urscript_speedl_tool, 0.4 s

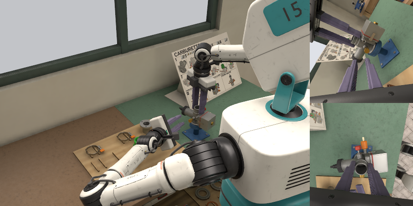R 189 772 1125, 1 100 0, 51 0 -86, 34. L 106 802 1078, 50 22 84, 38 81 -44, 22. Base. Camera 914, 0 55 83, 100 -1 0

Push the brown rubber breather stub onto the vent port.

speedl(in_tool([0.001, 0.002, 0.003, 0.01, 0.00, 0.29]), a=5) # right
rq_move(255) # right
speedl(in_tool([-0.025, -0.008, -0.029, -0.93, -0.20, 0.53]), a=5) # left
rq_move(212) # left
set_base([0.000, 0.000, 0.000])
